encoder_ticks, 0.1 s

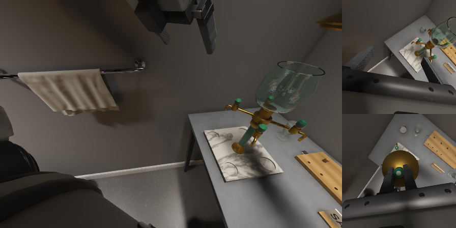R joints 132 23 -91 65 104 -107 50, 503 -155 527, 34 -5 -94, -13 -99 0, 20. L joints 146 51 -99 126 100 -75 61, 392 129 457, 68 -20 -71, -29 -96 0, 110. Torso joints 481. Base. Head 25 43. Camera 115 35 510, 66 31 -68, 42 -91 0
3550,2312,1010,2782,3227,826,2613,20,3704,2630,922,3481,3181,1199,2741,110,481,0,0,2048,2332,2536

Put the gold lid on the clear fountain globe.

3551,2314,1011,2783,3227,826,2612,12,3704,2627,922,3480,3180,1199,2744,110,481,0,0,2074,2331,2536
